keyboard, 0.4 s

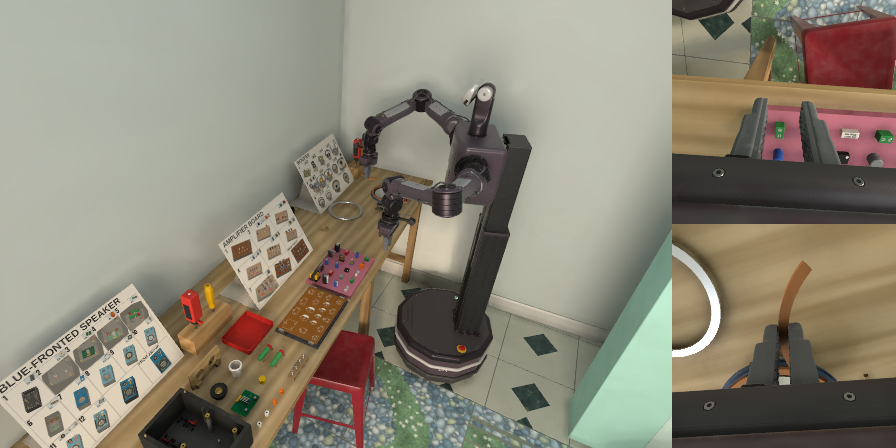R 192 1022 1953, -1 100 1, 61 0 79, 8. L 239 1034 1359, 0 100 0, -46 1 -89, 26. Base. Camera 1964, 2 57 82, 100 -3 0

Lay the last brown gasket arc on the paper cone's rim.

R> d47 r4 s37 q27 x8
